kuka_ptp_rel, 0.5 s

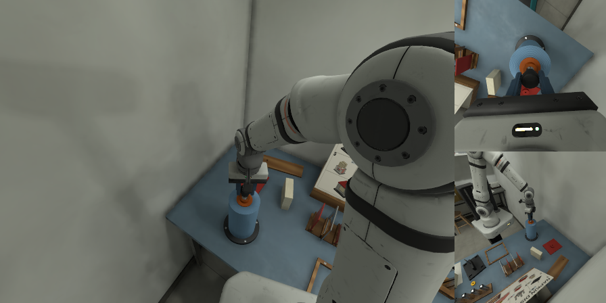R joints -36 12 128 0 40 19, 377 229 267, 1 0 -100, -28 96 0, 34. Torso joints 595. Base. Camera 1 174 829, 67 21 -71, 30 -95 0

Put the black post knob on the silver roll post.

PTP_REL {A1 -0.05, A2 0.93, A3 0.59, A4 0.00, A5 -1.53, A6 0.05}
GRIP(26.8)
